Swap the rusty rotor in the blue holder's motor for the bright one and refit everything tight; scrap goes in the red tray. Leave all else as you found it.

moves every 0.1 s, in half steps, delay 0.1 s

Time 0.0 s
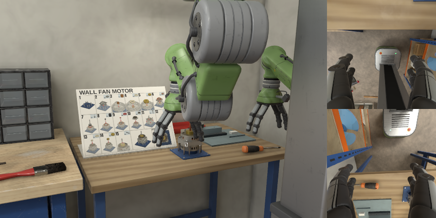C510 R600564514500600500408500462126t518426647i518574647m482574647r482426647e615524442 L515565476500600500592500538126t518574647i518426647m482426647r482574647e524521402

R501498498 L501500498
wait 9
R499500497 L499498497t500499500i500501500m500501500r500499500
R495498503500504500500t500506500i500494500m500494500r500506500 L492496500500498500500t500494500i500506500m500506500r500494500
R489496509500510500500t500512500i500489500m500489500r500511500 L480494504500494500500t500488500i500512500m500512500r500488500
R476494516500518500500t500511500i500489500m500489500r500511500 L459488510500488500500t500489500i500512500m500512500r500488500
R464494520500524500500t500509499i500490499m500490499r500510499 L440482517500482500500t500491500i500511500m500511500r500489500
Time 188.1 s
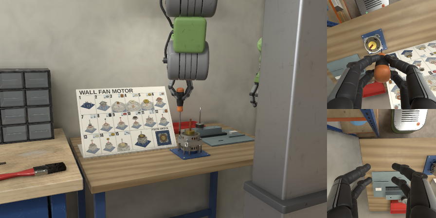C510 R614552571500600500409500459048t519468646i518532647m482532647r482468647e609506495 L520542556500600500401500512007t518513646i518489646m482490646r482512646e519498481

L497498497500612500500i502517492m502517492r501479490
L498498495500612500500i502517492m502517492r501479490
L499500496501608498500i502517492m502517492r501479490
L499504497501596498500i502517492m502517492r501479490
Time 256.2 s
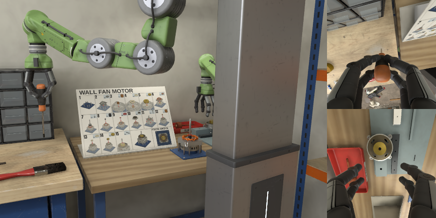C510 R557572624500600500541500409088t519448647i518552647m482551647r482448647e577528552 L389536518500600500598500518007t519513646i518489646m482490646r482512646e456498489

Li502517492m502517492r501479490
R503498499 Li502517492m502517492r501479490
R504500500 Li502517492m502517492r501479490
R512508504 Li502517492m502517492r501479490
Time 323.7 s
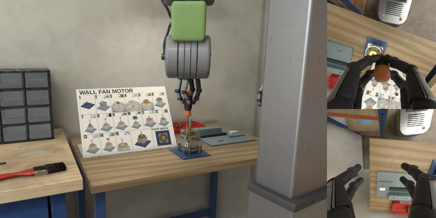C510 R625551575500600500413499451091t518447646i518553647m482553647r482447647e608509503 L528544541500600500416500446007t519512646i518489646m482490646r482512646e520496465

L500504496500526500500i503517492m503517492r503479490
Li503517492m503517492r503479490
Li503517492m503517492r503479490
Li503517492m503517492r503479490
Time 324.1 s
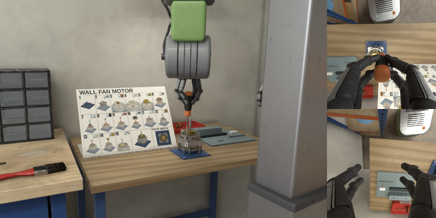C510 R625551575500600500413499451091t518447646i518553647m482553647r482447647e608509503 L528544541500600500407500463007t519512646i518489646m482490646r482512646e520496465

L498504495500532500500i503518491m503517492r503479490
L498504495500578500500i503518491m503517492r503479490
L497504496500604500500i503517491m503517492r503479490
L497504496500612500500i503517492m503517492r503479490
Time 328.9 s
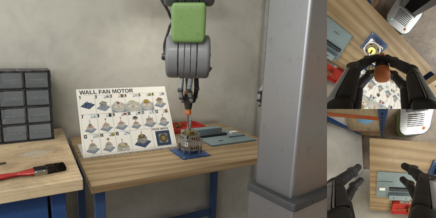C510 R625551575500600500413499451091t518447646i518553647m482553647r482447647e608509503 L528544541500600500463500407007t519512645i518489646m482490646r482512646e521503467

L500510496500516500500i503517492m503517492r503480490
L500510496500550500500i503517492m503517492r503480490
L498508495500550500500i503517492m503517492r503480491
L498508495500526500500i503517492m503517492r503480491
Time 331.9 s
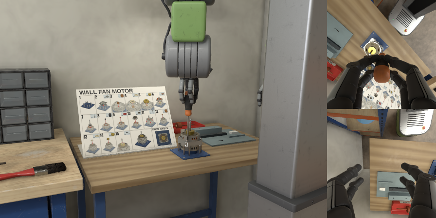C510 R625551575500600500413500451091t518447646i518553647m482553647r482447647e607509503 L528544541500600500454501411007t519512645i518489645m482490645r482512645e521502466

L498510495500532500500i503517492m503517492r503480491
L498510495499514502500i503517492m503517492r503480491
Li503517492m503517492r503480491
Li503517493m503517492r503480491
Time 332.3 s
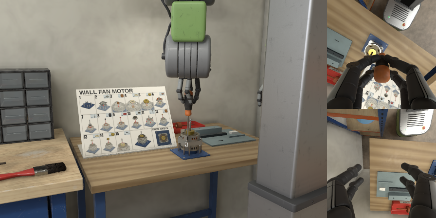C510 R625551575500600500413500451091t518447646i518553647m482553647r482447647e608509503 L528544540500600500441500419007t519512645i518489645m482490645r482512645e521501466

L498510495i503517493m503517492r503480491
L498500495i503517493m503517492r503480491
L498490495i503517492m503517492r503480491
L497486496500494500500i503517492m503517492r503480490
L499488497500484500500i503517492m503517492r503479490
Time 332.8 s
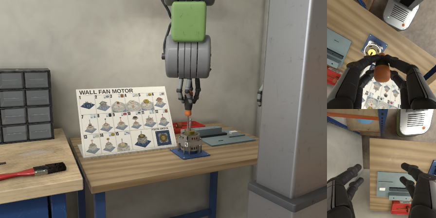C510 R625552575500600500413499451091t518447646i518553647m482553647r482447647e607509503 L528543540500600500442500419007t519513645i518489646m482490646r482512646e521500466

L500494496500452500500i503517492m503517492r503479490
L502498496500418500500i503517492m503517492r503479490e500508504
L501498498500428500500i503517492m503517492r503479490
L498498499502466501500i503517492m503517492r503479490
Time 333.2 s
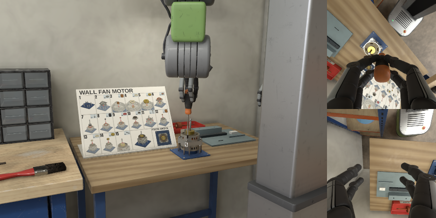C510 R625551575500600500413499451091t518447646i518553647m482553647r482447647e607509503 L528542540500600499479499402007t519513645i518489646m482490646r482512646e521501467

L499498497i503517492m503517492r503479490
Li503517492m503517492r503479490
Li503517492m503517492r503479490
L499502497i503517492m503517492r503479490
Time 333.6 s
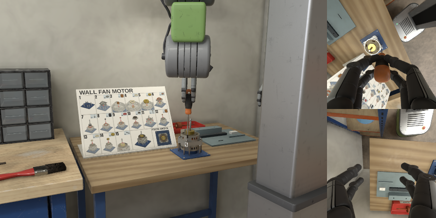C510 R625551575500600500413499451091t518447646i518553647m482553647r482447647e608509503 L528542541500600500487500401007t519513645i518489646m482490646r482512646e521502467

L500506500i503517492m503517492r503479490
L502508501i503517492m503517492r503480490
L501506498i503517492m503517492r503480490
L499508497i503517492m503517492r503479490
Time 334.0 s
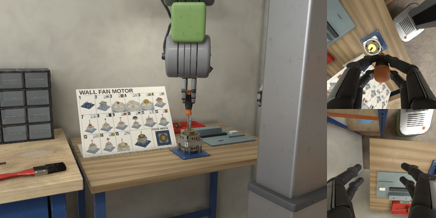C510 R625551575500600500413499451091t518447646i518553647m482553647r482447647e608509503 L528544541500600500487500401007t519513645i518489646m482490646r482512646e521503467

L497510496i503517492m503517492r503480491
L498510495498512499500i503517492m503517492r503480491
L496510494498530499500i503517492m503517492r503480491
L496510494500542500500i503517492m503517492r503480491
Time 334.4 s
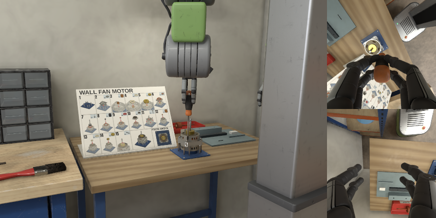C510 R625551575500600500413500451091t518447646i518553647m482553647r482447647e608509503 L528544541500600500481500402007t519512645i518489646m482490645r482512645e521503467

L498510495500546500500i503517492m503517492r503480491
L498510495498546499500i503517492m503517492r503480491
L499510493498546499500i503517492m503517492r503480491
L499510493500534500500i503517492m503517492r503480491
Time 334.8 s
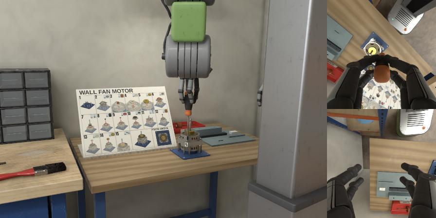C510 R625551575500600500413499451091t518447646i518553647m482553647r482447647e607509503 L528544541500600500450500413007t519512645i518489645m482490645r482512646e521501466

Li503517492m503517492r503480491
Li503517492m503517492r503480491
Li503517493m503517492r503480491
Li503517493m503517492r503480491
L498502495i503517492m503517492r503480491
L498490495i503517492m503517492r503480491
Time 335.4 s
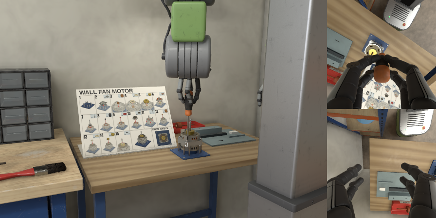C510 R625551575500600500413499451091t518447646i518553647m482553647r482447647e607509503 L528544541500600501441501419007t519512645i518489646m482490645r482512646e521501466

L499486497500498500500i503517492m503517492r503480491
L499490497500492500500i503517492m503517492r503479490
L499496497500460500500i503517492m503517492r503479490
L499496497500420500500i503517492m503517492r503479490
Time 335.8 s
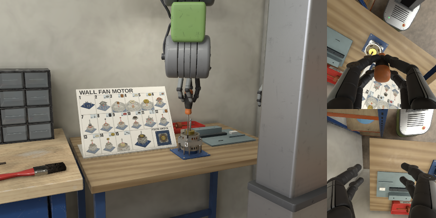C510 R625552575500600500413499451091t518447646i518553647m482553647r482447647e608509503 L528542541500600500446500416007t519513646i518489646m482490646r482512646e521501466

L498496499500396500500i503517492m503517492r503479490e500506509
L497498501500390500500i503517492m503517492r503479490
L497500501500388500500i503517492m503517492r503479490e500508509
L498500499500390500500i503517492m503517492r503479490
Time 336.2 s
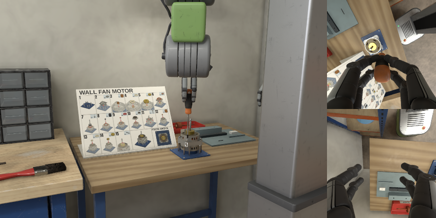C510 R625551575500600500413499451091t518447646i518553647m482553647r482447647e608509503 L528542541500600500519500402007t519513646i518489646m482490646r482512646e521503468

L499498497500422500500i503517492m503517492r503479490
L499498497500466500500i503517492m503517492r503479490
Li503517492m503517492r503479490
L499498497502500501500i503517492m503517492r503479490
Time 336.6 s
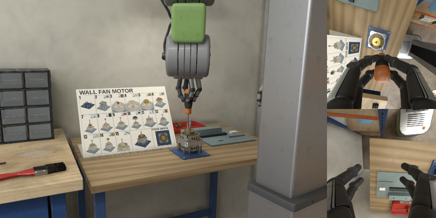C510 R625551575500600500413499451091t518447646i518553647m482553647r482447647e607509503 L528542542500600500560499420007t519513646i518489646m482490646r482512646e521504469

Li503517492m503517492r503479490
L500498496500500500500i503517492m503517492r503479490
Li503517492m503517492r503479490
Li503517492m503517492r503479490
L499500497i503517492m503517492r503479490
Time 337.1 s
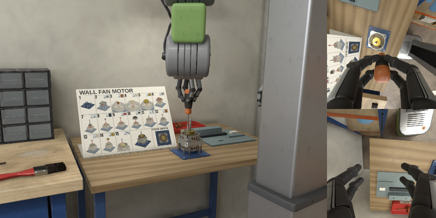C510 R625551575500600500413499451091t518447646i518553647m482553647r482447647e608509503 L528542542500600500561500420007t519513646i518489646m482490646r482512646e521504469

L500504496i503517492m503517492r503479490
L500506496i503517492m503517492r503479490
L500506496i503517492m503517492r503479490
L499506497i503517492m503517492r503479490
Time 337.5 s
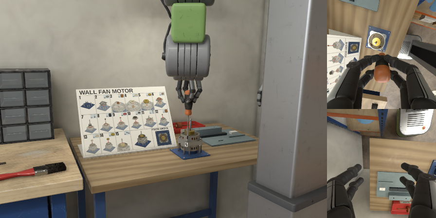C510 R625551575500600500413499451091t518447646i518553647m482553647r482447647e608509503 L528543541500600500560500420007t519513646i518489646m482490646r482512646e521506468

L499508497i503517492m503517492r503479490
L500510496500522500500i503517492m503517492r503479490
L501508494500554500500i503517492m503517492r503480490
L501508494500574500500i503517492m503517492r503480491
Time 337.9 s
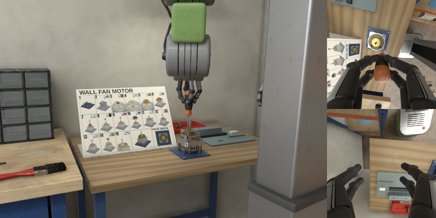C510 R625551575500600500413500451091t518447646i518553647m482553647r482447647e608509503 L528544541500600500545500411007t519513645i518489646m482490645r482512645e521505468

L498508495500580500500i503517492m503517492r503480491
L499508493498580499500i503517492m503517492r503480491
L499508493498580499500i503517492m503517492r503480491
L499508493500580500500i503517492m503517492r503480491
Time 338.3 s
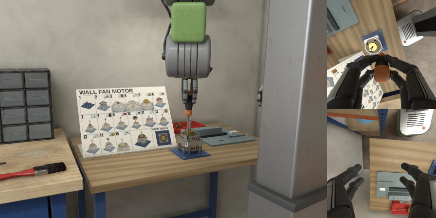C510 R625551575500600500413499451091t518447646i518553647m482553647r482447647e608509503 L528544541500600500489500401007t519512645i518489646m482490645r482512645e521503467

L499508493500580500500i503517492m503517492r503480491e500486491
L499508493499580502500i503517492m503517492r503480491e499482493
L499508493500580500500i503517492m503517492r503480491
L499508493498580499500i503517492m503517492r503480491
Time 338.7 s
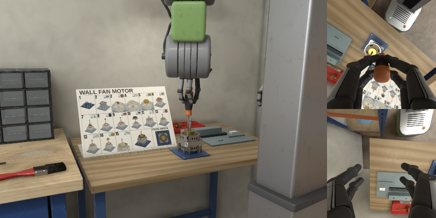C510 R625551575500600500413499451091t518447646i518553647m482553647r482447647e607509503 L528544541500600501436500423007t519512645i518489646m482490645r482512645e521499466

L496508494498578499500i503517492m503517492r503480491
L498508495500556500500i503517492m503517492r503480491
L498508495500526500500i503517492m503517492r503480491
Li503517492m503517492r503480491
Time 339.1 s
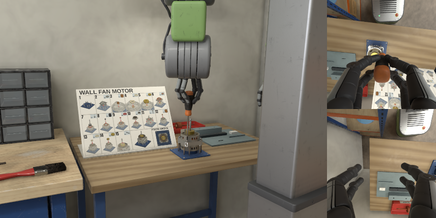C510 R625551575500600500413499451091t518447646i518553647m482553647r482447647e608509503 L528544540500600500411500454007t519512645i518489646m482490645r482512645e521498465

L498508495i503517492m503517492r503480491
Li503517492m503517492r503480491
L498500495i503517492m503517492r503480491
L498488495i503517492m503517492r503480491
L499484497i503517492m503517492r503480491
L499488497500496500500i503517492m503517492r503479490
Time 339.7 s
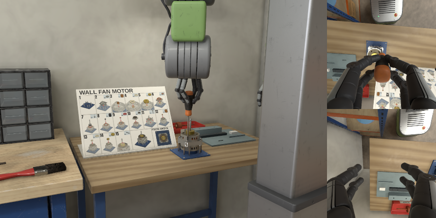C510 R625552575500600500413499451091t518447646i518553647m482553647r482447647e607509503 L528542540500600500411500455007t519513646i518489646m482490645r482512646e521497465

L500496496500464500500i503517492m503517492r503479490
L501498498500420500500i503517492m503517492r503479490
L500498500500396500500i503517492m503517492r503479490
L500498500500390500500i503517492m503517492r503479490e502514510
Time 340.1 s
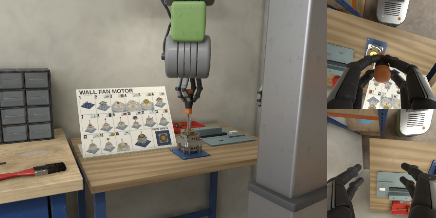C510 R625551575500600500413500451091t518447646i518553647m482553647r482447647e607509503 L528542540500600500435500424007t519513646i518489646m482490645r482512646e521499466

L499498502500388500500i503517492m503517492r503479490
L497498501500388500500i503517492m503517492r503479490e500510509
L498498499500388500500i503517492m503517492r503479490
L496498498502390501500i503517492m503517492r503479490
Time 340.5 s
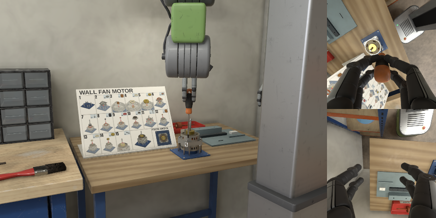C510 R625551575500600500413499451091t518447646i518553647m482553647r482447647e608509503 L528542541500600499511499401007t519513646i518489646m482490645r482512646e521502468

L498498499502422501500i503517492m503517492r503479490e500508504
L499498497500466500500i503517492m503517492r503479490
L500498496500492500500i503517492m503517492r503479490
Li503517492m503517492r503479490
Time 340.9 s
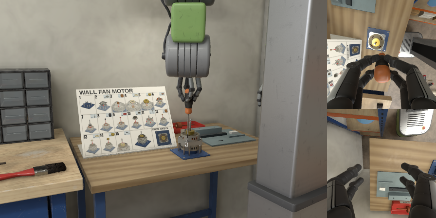C510 R625551575500600500413499451091t518447646i518553647m482553647r482447647e607509503 L528542542500600500554500416007t519513646i518489646m482490645r482512646e521503468

Li503517492m503517492r503479490
L496502494i503517492m503517492r503479490
L495506493i503517492m503517492r503479490
L495506493i503517492m503517492r503479490
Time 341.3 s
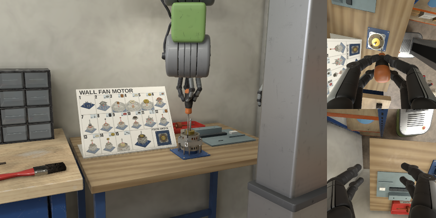C510 R625551575500600500413499451091t518447646i518553647m482553647r482447647e608509503 L528542541500600500554500416007t519513646i518489646m482490645r482512646e521504468

L498506495i503517492m503517492r503479490
L500508496i503517492m503517492r503479490
L499508497i503517492m503517492r503479490
L499506497500522500500i503517492m503517492r503479490
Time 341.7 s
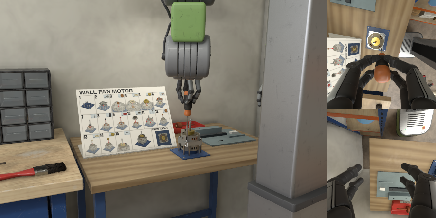C510 R625551575500600500413499451091t518447646i518553647m482553647r482447647e608509503 L527544541500600500554500416007t519513646i518489646m482490645r482512646e520505467

L500504496500554500500i503517492m503517492r503479490
L500504496500574500500t499491496i503517492m503517492r503479490
L500504496500580500500i503517492m503517492r503479490
L499504497500580500500i503517492m503517492r503479490
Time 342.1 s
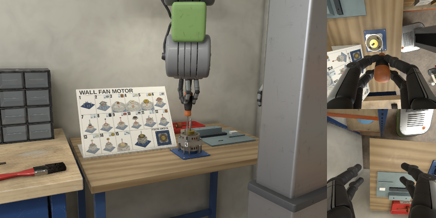C510 R625551575500600500413500451091t518447646i518553647m482553647r482447647e608509503 L527544541500600501517501402007t519513645i518489646m482490645r482512646e520503467

L500504496498580499500i503517492m503517492r503479490
L500504496498580499500i503517492m503517492r503479490
L500502496500580500500i503517492m503517492r503479490
L500502496500578500500i503517492m503517492r503479490e500482496
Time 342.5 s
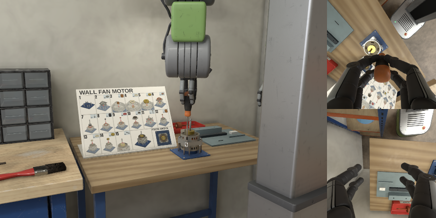C510 R625551575500600500413499451091t518447646i518553647m482553647r482447647e608509503 L527544541500600500460500408007t519513645i518489646m482490645r482512646e520501466

L500502496500578500500i503517492m503517492r503479490
L500502496500580500500i503517492m503517492r503479490
L498502495500580500500i503517492m503517492r503479490
L500502496500556500500i503517492m503517492r503479490
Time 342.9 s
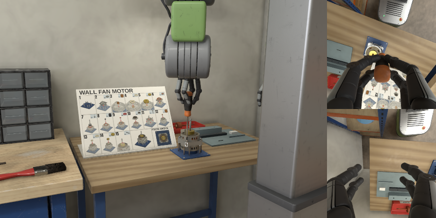C510 R625551575500600500413499451091t518447646i518553647m482553647r482447647e607509503 L528544541500600500416500446007t519513645i518489646m482490645r482512646e520497465

L499502497500524500500i503517492m503517492r503479490
Li503517492m503517492r503479490
Li503517492m503517492r503479490
L498502495500502500500i503517492m503517492r503479490
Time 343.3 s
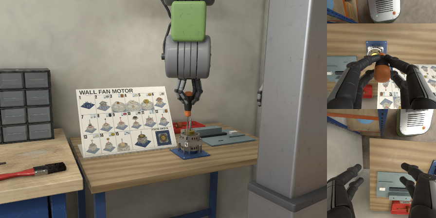C510 R625551575500600500413499451091t518447646i518553647m482553647r482447647e608509503 L528544541500600500408500461007t519513645i518489646m482490645r482512646e520497465

L498502495500532500500i503517492m503517492r503479490
L497504496500576500500i503517492m503517492r503479490
L497504496500604500500i503517492m503517492r503479490e498478499
L498504495500612500500i503517492m503517492r503479490
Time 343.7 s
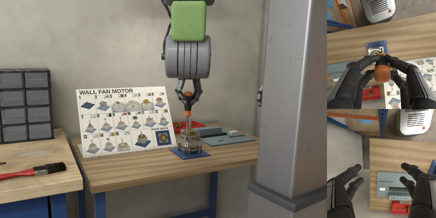C510 R625551575500600500413499451091t518447646i518553647m482553647r482447647e608509503 L527544541500600500400500497007t519513645i518489646m482490645r482512646e520494465

L500504496500612500500i503517492m503517492r503479490
L500504496500614500500i503517492m503517492r503479490e499496502
L498504495500614500500i503517492m503517492r503479490e501502503
L497504496500612500500i503517492m503517491r503479490e501504503
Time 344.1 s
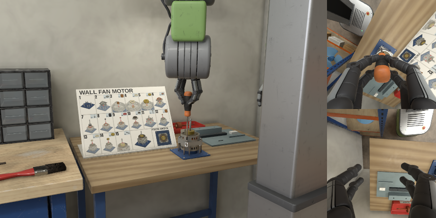C510 R625552575500600500413499451091t518447646i518553647m482553647r482447647e608509503 L528544541500600500431500572007t519513645i518490646m482490645r482512646e520492464

L497504496500612500500i503517492m503517491r503479490e501502503
L498504495500612500500i503517492m503517492r503479490e501504503
L498504495500614500500i503517492m503517492r503479490
Re501498503 L498504495500614500500i503517492m503517492r503479490e501502503
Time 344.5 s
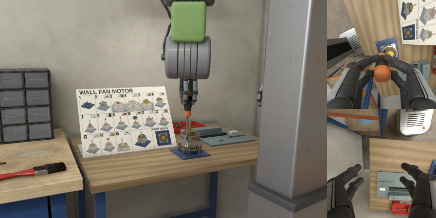C510 R625551575500600500413499451091t518447646i518553647m482553647r482447647e608509503 L527545541500600500506500600007t519513645i518490645m482490645r482512646e520492464

L500504496500612500500i503517492m503517492r503479490
Re499498502 L499504497500612500500i503517492m503517492r503479490e501504503
Re499496502 L497504496500612500500i503517492m503517492r503479490e501508503
L497504496500612500500i503517492m503517492r503479490
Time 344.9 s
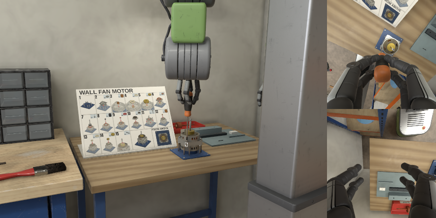C510 R625551575500600500413500451091t518447646i518553647m482553647r482447647e607509503 L527545541500600500577500563007t519513645i518490645m482490645r482512646e520492464

L498504495500614500500i503517492m503517492r503479490
L500504496500614500500i503517492m503517492r503479490
L499504497500602500500i503517492m503517492r503479490
L499504497500586500500i503517492m503517492r503479490
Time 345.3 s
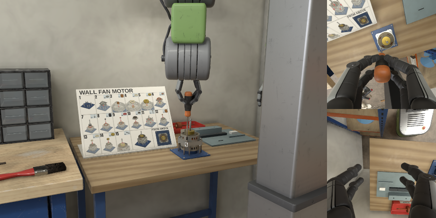C510 R625551575500600500413500451091t518447646i518553647m482553647r482447647e607508503 L527545541500600500599500486007t519513645i518490645m482490645r482512646e520489464

L499496497500556500500i503517492m503517492r503479490
L497488496i503517492m503517492r503479490
L499484497500472500500i503517492m503517492r503479490
L500490496500424500500i503517492m503517492r503479490
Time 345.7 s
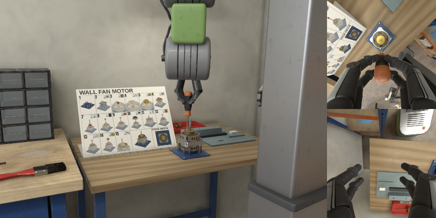C510 R625552575500600500413499451091t518447646i518553647m482553647r482447647e607508503 L527543541500600500590500457007t519513645i518490645m482490645r482512646e520487464

L500496496500396500500i503517492m503517492r503479490
L498498495500388500500i503517492m503517492r503479490
L500496496500388500500i503517492m503517492r503479490
L500498496500388500500i503517492m503517492r503479490
